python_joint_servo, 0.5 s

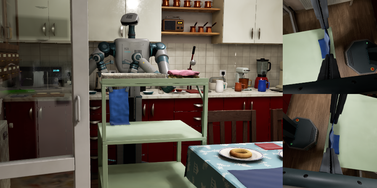R joints 28 38 -15 133 -104 115 -32, 448 -223 1046, 4 35 -93, 100 1 5, 2. L joints 47 3 -54 119 54 -115 -4, 447 -105 1046, 5 -31 -95, -100 0 -5, 2. Torso joints 840. Base. Camera 2793 -468 1301, -97 20 -12, 20 98 1
right.servo_j([0.482, 0.660, -0.269, 2.318, -1.819, 2.015, -0.550])
right.gripper.move(0.002)
left.servo_j([0.817, 0.044, -0.942, 2.082, 0.940, -2.013, -0.063])
left.gripper.move(0.002)
torso.move(0.840)
base.move(0.000, 0.000, 0.000)

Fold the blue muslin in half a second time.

right.servo_j([0.713, 0.774, -0.436, 2.234, -1.396, 2.004, -0.272])
right.gripper.move(0.000)
left.servo_j([0.960, 0.045, -0.909, 2.001, 1.378, -1.983, 0.174])
left.gripper.move(0.000)
